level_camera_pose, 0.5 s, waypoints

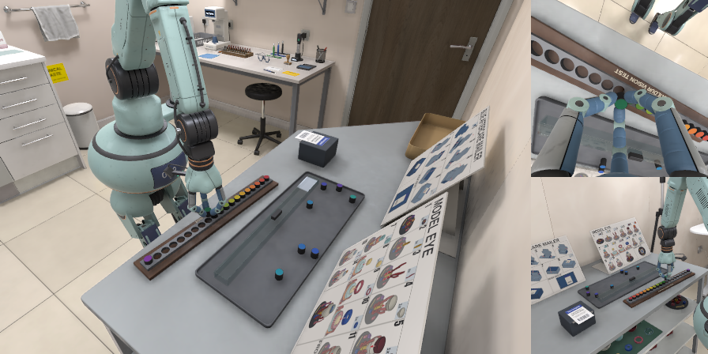R -148 545 601, -1 100 1, 63 0 77, 14, tips 0 -12 146, 14 8 146, -14 8 146. Base. Camera 604, 1 58 81, 100 -2 0
R463636400499600501563500577014t500500500i500500500m500500500 B500500500

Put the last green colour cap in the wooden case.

R463639399500600501564500577000t500512494i484490491m515491492
